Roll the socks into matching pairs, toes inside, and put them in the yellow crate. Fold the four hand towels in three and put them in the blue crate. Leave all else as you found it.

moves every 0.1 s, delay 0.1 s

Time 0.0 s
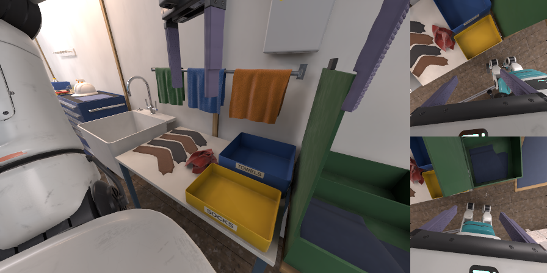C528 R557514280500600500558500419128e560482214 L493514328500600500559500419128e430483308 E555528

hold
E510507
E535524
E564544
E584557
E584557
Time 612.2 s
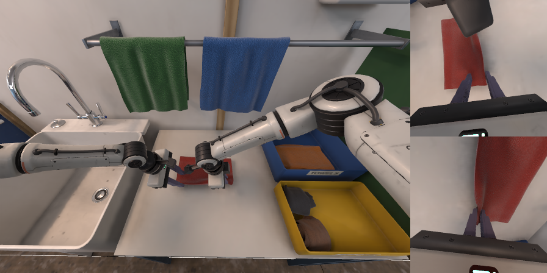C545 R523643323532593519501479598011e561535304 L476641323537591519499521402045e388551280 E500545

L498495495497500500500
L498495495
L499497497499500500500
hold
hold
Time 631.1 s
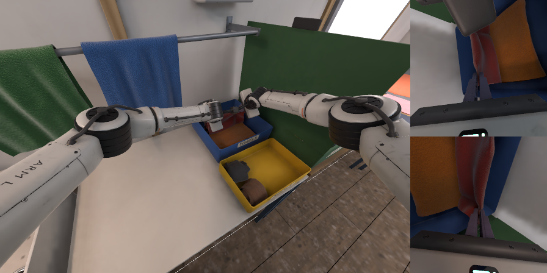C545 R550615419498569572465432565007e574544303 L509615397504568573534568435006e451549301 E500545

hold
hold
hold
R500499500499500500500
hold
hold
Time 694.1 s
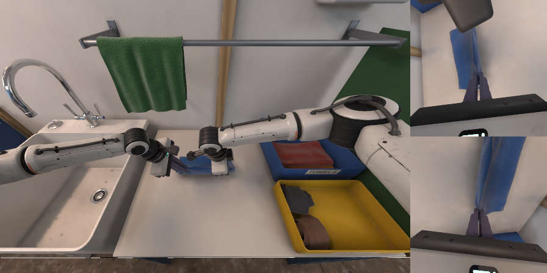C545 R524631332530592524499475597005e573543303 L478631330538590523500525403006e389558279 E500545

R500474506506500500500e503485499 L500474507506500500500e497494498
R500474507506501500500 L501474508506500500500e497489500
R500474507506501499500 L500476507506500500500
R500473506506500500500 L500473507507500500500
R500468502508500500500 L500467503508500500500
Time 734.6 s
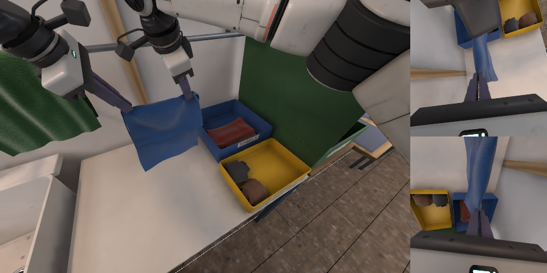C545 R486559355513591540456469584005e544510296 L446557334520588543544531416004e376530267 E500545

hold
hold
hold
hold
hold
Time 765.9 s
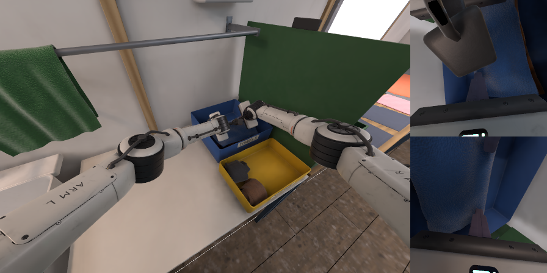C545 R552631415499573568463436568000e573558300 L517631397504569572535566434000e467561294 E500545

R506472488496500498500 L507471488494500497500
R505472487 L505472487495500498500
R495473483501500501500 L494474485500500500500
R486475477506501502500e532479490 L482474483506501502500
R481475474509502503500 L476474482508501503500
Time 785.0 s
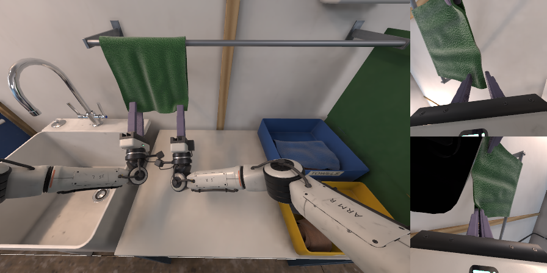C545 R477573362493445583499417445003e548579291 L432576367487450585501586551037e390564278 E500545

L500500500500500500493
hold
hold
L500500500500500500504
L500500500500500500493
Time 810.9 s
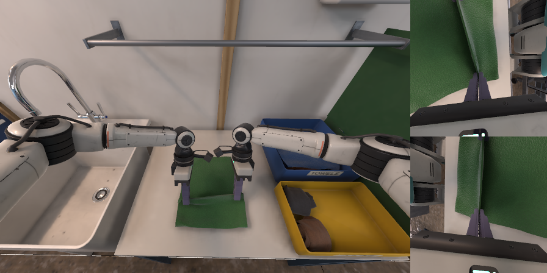C545 R532641304499590457501543590003e593561293 L483641299500590457499457410004e419553298 E500545

R502501501500500499500 L498502501
hold
hold
R501501504 L498501502
R501501507
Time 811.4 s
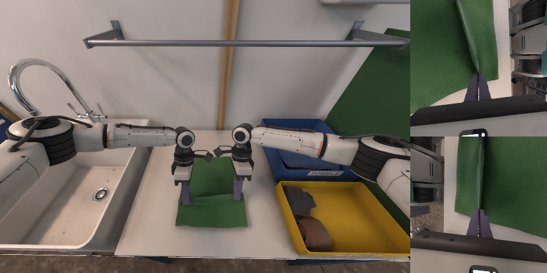C545 R532641304500590457501543590003e593561294 L483642299500590457499457410004e420553298 E500545

R502501508
R502500507
R501500505
hold
R502501501
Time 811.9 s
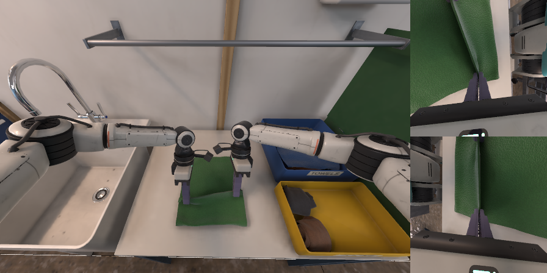C545 R531641307500590457501543590003e591561294 L483641300500590457499457410004e420553298 E500545

hold
R502501501500500499527 L499502501500501500526
R502501502 L499501502
R502501504 L498501503500500501500
R502500504 L498501504
R500500503 L500500504
R499500503 L501500504
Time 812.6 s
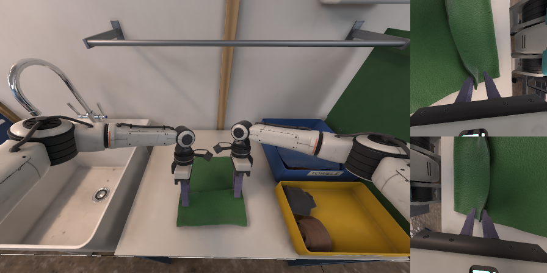C545 R532641308501590457501543590030e591561295 L482642301499590457499457410030e420553298 E500545

R499500504 L501500504
R500499505 L500499504501500500500
R500498505501500500500 L500498505
R500498505 L500498506501500500500
R500497505502500500500 L501497506502500500500
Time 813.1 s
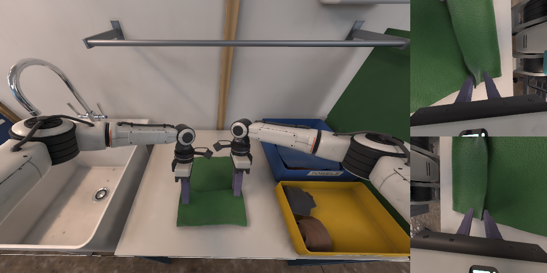C545 R532641310501591457501543590030e590560295 L482641303499591458499458409030e421553298 E500545

R500492504505500500500 L500492505505500500500
R500487503508500500500 L500487504508500500500
R500485502509500500500 L500485504509500499500
R500485499509500500500 L500485503509500499500
R500484491512500500500 L500484495511500500500e488480498
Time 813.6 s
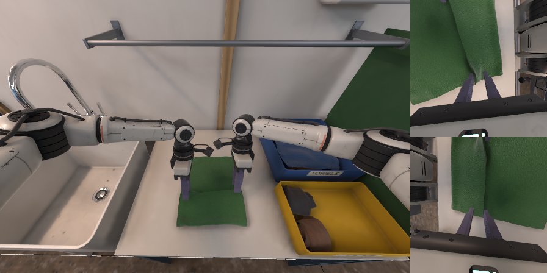C545 R532636312501595468501532595030e594557295 L482636306500595468499468405030e417548298 E500545

R500483482514500500500 L499482486514500500500
R501481478515500500500e520485491 L499482482515500500500
R500483478515499500500 L499484482515500500500
R500492477513499499500 L498492481513500500500
R500500476511500499500 L499500480511500500500
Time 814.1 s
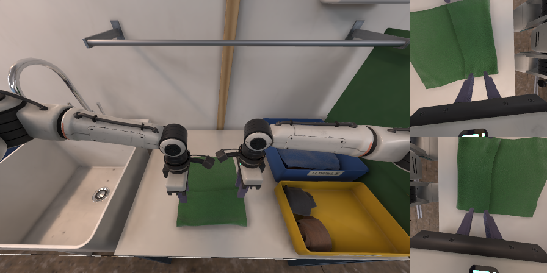C545 R532626303500600495501505600030e605549290 L482626299500600495498495400030e411537296 E500545

R501504475510500500500 L499503480511500500500
R501503477509500500500 L499503480510500500500
R500502486505500500500 L500502488
R499501496 L499501496501500500500
hold
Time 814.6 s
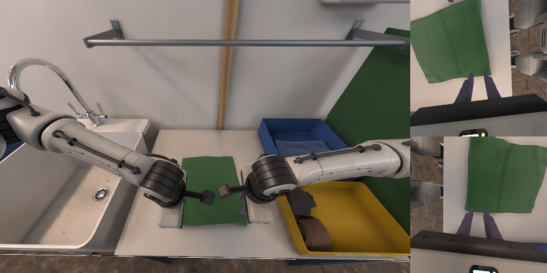C545 R532626292501599513501487599030e606551288 L482627289500599513499513401030e412537297 E500545

L500500500
hold
hold
hold
L501500500
hold
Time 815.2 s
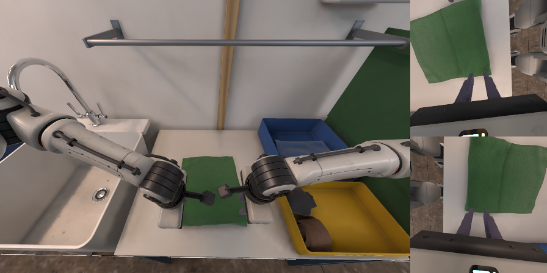C545 R532627292501599513501487599030e606551288 L482627289500599513499513401030e412537297 E500545

hold
hold
R499508493501500500514 L501508494501500500514
R498517487502500500500 L501516488
R498520485e497509501 L502519486501500500500e510513503
R498520485501500500500e494513500 L502520486502500500500e512514503
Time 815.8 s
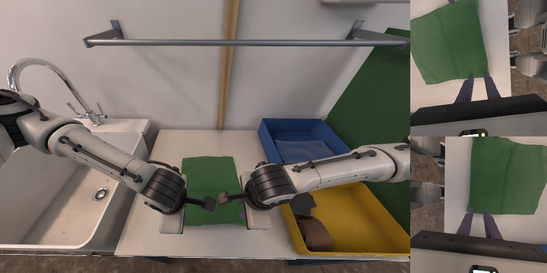C545 R532630289501599514501486599030e605554288 L482631287500599514499514401030e414539298 E500545

R497519485502500500500 L502520485e511516503
R498518486 L502519487501500499500
R499515493501500500500 L501515493
R500512499 L500511499501500500500
R500510501 L500510502
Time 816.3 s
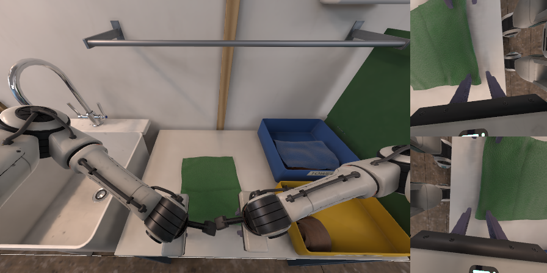C545 R531641282501599517501483599044e602562288 L483641280501599517499517401044e419548299 E500545

R500509502 L500509501
R500505501 L500505501
R500502500
L500500500
hold
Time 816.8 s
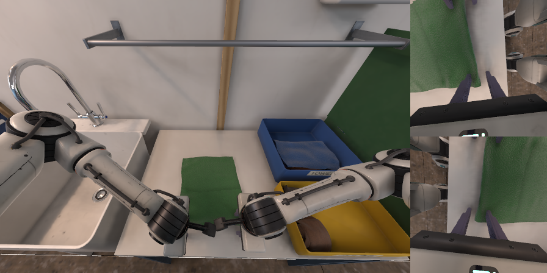C545 R531645282501599517501483599044e602564287 L483645281500599517499517402044e420550299 E500545

R500499501500500500496 L500500500500500500496
L500500501
R500500501500500500496 L500500501500500500496
R500500502500500500496 L500500502500500500496
R500500502 L500500502
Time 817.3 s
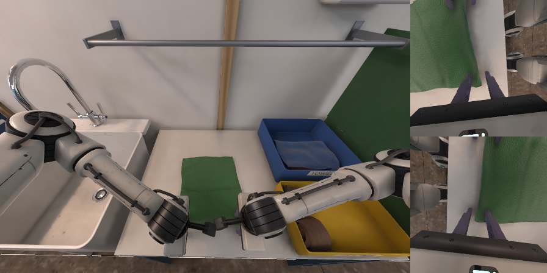C545 R531645283501599517501483599036e602564287 L483645281500599517499517401040e420550299 E500545

R500500502500500500496 L500500502500500500496
L500500501500500500496
R500500502500500500496 L500499501
L500499502500500500496
R500499502500500500496 L500500502
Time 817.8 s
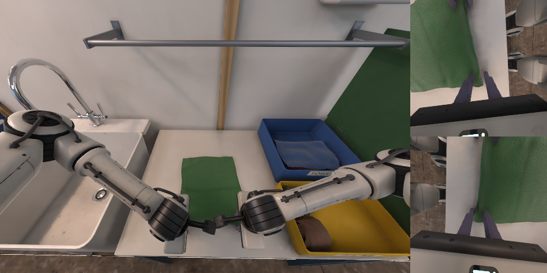C545 R531645284501599517501483599028e603563287 L483645282500598517499517402028e419550299 E500545

L500500502500500500496
R500500501500500500496
R500500502 L500500501500500500496
R500500502500500500496 L500500502
L500500502500500500496
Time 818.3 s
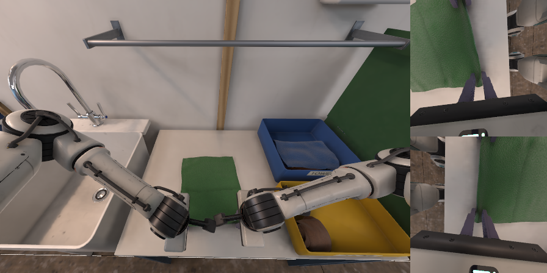C545 R531644285501599517501483599016e603563287 L483645283500599517499517401020e419550299 E500545

R500500501500500500496
R500500502 L500500502500500500496
R500500502500500500497
R500500502 L500500502500500500497
R500500502500500500497 L500500502
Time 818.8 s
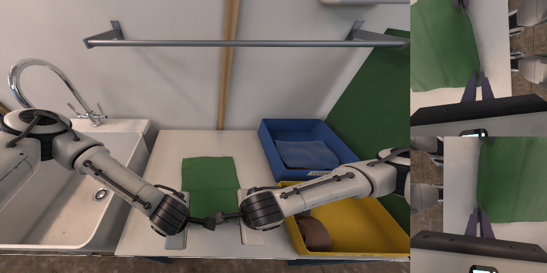C545 R531644285501599516501484599008e603563287 L483644283500599517498517401013e419549299 E500545

R500500502 L500500502500500500497
L500501502
R500501501
R500501502 L499501502500500500497
R500501502
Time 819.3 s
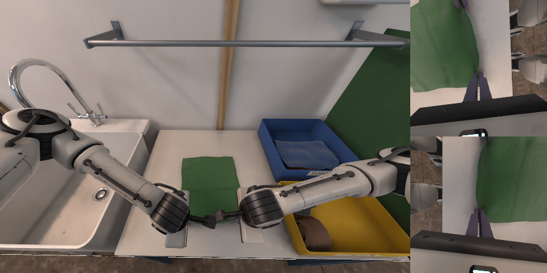C545 R531644286501599517501483599005e603562288 L484644284501598517499517402005e419549299 E500545

R500501502 L499502501
R500501502
L498502501
L498503501499500501505
hold
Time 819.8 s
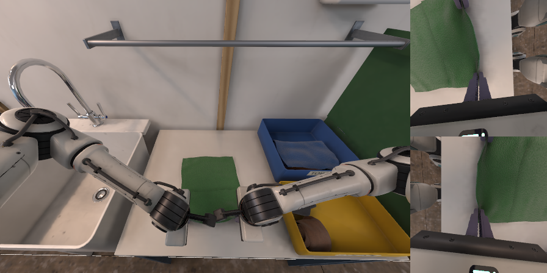C545 R531644287501599517501483599005e603562288 L484644285501598517499517402005e418548299 E500545

hold
hold
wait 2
R500495502499500500504 L498495501
R500488504 L497488503499500500500
R500485505499500500500 L498486504498500500504
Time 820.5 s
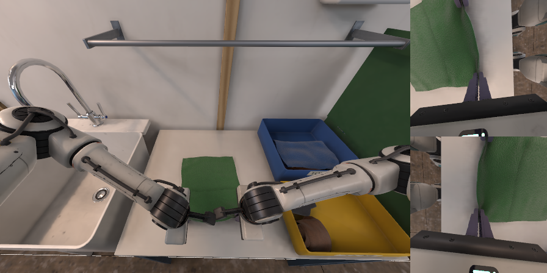C545 R531643287501599516500484599005e603561288 L483643286500599517499517401005e418548299 E500545

R501485505499500500500 L498485505
R501485505498500500500 L498485505499500500500
R501485506498500500500 L499485506498500500500
R500484510497500500500 L498484509497500501500
R499483514496500499500e501493502 L499483514496500501500e494482498
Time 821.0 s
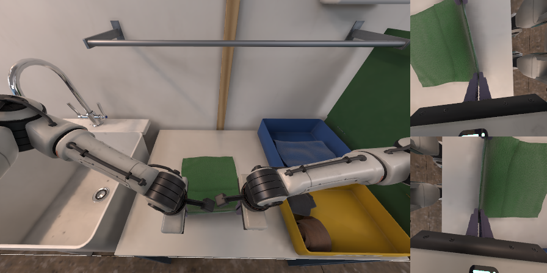C545 R531633291500599513500487599005e605556288 L482634289501599513499513401005e414541298 E500545

R499482516496500499500e499484505 L499482516495500501500
R499482516496501500500 L499482516495500500500
R499482516495501500500 L498482515496500500500
R500483516495500500500 L499482516496500500500
R499486519496500500500 L500486519496500500500
